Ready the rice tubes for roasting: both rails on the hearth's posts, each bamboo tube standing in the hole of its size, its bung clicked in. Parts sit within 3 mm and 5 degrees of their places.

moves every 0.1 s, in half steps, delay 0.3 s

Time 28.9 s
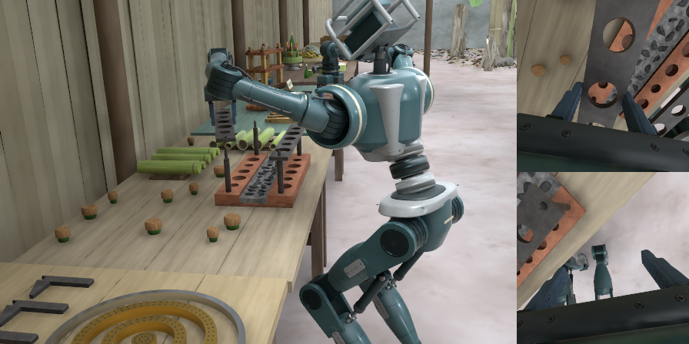C517 R564595751499600501567500574110e634552776 L469593691500600500600500505059e476546616

L529510542500516500500
L514504522
L506498507
hold
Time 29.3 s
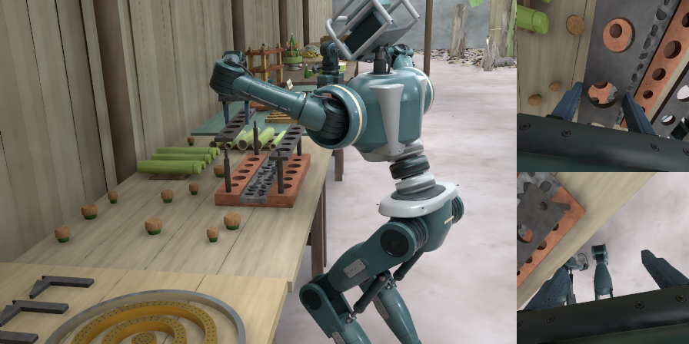C517 R564595751499600501567500574110e634552776 L479597706500600500599500483059e477546630

hold
L501522498
L504546497499502502500
L502548496
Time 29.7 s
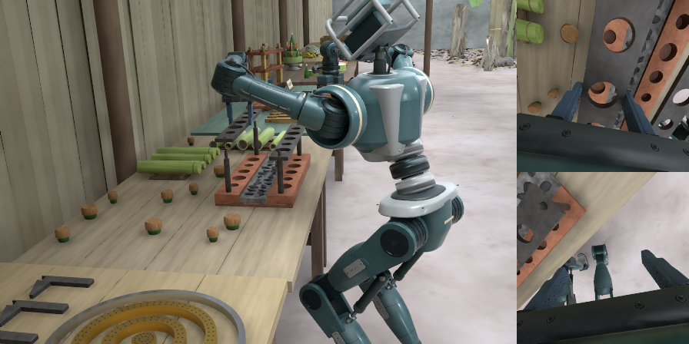C517 R564595751499600501567500574110e634552776 L481598709500600501598500480059e477547633

L501530498
L500524500
L500526500
L500524500
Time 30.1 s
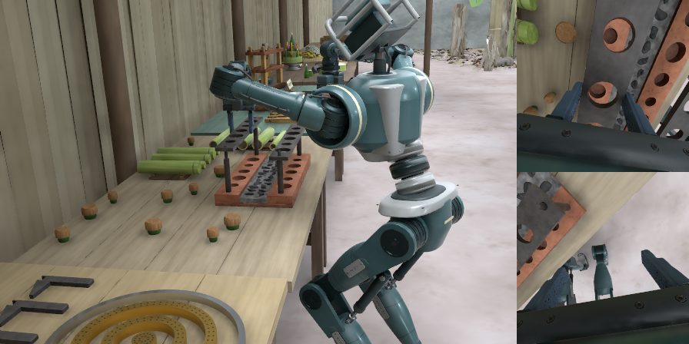C517 R564595751499600500567500574110e634552776 L481606709500600500598500479059e476550633

L501518498
hold
L500498500
hold
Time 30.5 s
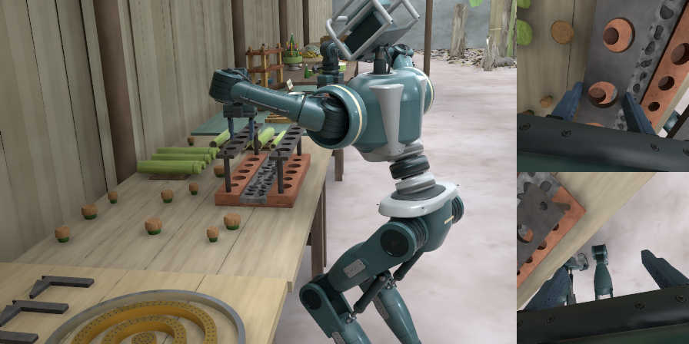C517 R564595751499600500567500574110e634552776 L481612709500600500598500479059e475552633

hold
L500502500500500500518
hold
hold
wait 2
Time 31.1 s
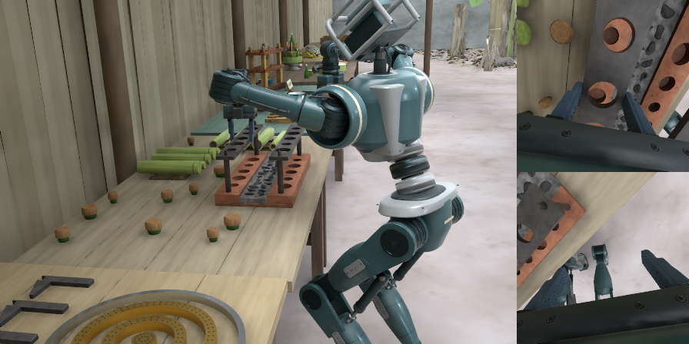C517 R564595751499600501567500574110e634552776 L481612708500600500598500479059e475553633

hold
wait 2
R503498508500508500500 L500482496
R506494516500518500500 L498462490500498500500
R511490527500528500500 L489438481502488501500e507470477
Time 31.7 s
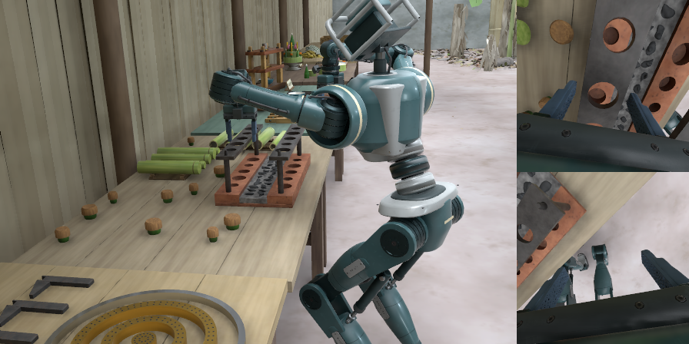C517 R564595751499600501567500574110e634552776 L481613708500600500598500479077e475553633

R515490534500532500500 L478428476504478500500e506466468
R516490536500536500500 L463424470505470498500
R515490538500538500500 L452430466505464498500
R515492538500540500500 L443440466505462498500
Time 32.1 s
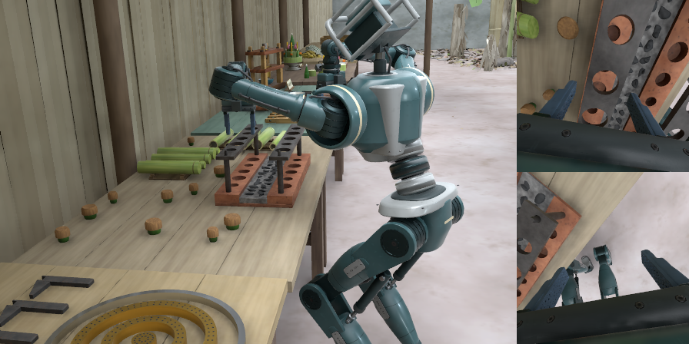C517 R566593755499600500577500564110e636553776 L479604706499600501599501485077e476550631

R513494537500540500500 L440446467506464501500
R514494535500540500500 L437452468506464501500
R514494535500540500500 L435458469506464501500
R512494535500538500500 L432464470504464502500
